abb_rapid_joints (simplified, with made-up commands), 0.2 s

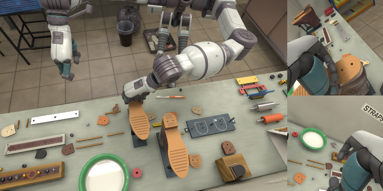R joints 152 58 -89 77 88 -79 17, 854 -458 375, 0 0 -100, 100 5 0, 30, tips 24 24 133, 24 93 135, 9 54 92. L joints 133 7 -82 62 103 -66 -17, 865 -221 212, -1 0 -100, -32 95 0, 0, tips 24 -45 134, 28 -65 136, 9 -54 93. Torso joints 276. Base. Camera 1247 -159 909, -51 -3 -86, -12 99 3
T_ROB_R: MoveAbsJ [152.0,58.0,-89.2,77.3,87.8,-79.4,17.0], v10, fine, tool0;
T_ROB_R: g_MoveTo 29.7;
T_ROB_R: Set_thumb [23.8,23.6,133.0];
T_ROB_R: Set_index [24.4,93.0,134.9];
T_ROB_R: Set_middle [8.5,54.4,92.4];
T_ROB_L: MoveAbsJ [133.3,6.7,-81.7,61.6,102.5,-65.9,-17.0], v10, fine, tool0;
T_ROB_L: g_MoveTo 0.0;
T_ROB_L: Set_thumb [24.2,-44.5,133.9];
T_ROB_L: Set_index [27.7,-65.2,135.7];
T_ROB_L: Set_middle [8.5,-54.3,92.9];
Set_torso [276.3];
Set_base [0.0,0.0,0.0];

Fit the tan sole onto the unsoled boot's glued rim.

T_ROB_R: MoveAbsJ [152.0,58.0,-89.2,77.3,87.9,-79.4,17.0], v10, fine, tool0;
T_ROB_R: g_MoveTo 29.3;
T_ROB_R: Set_thumb [23.8,23.1,133.4];
T_ROB_R: Set_index [24.1,93.0,134.8];
T_ROB_R: Set_middle [8.5,54.5,92.6];
T_ROB_L: MoveAbsJ [132.8,6.9,-81.8,62.0,102.2,-65.5,-16.9], v30, fine, tool0;
T_ROB_L: Set_thumb [24.2,-49.5,133.4];
T_ROB_L: Set_index [27.8,-65.3,135.6];
T_ROB_L: Set_middle [8.5,-54.5,92.3];
Set_base [0.0,0.1,0.0];
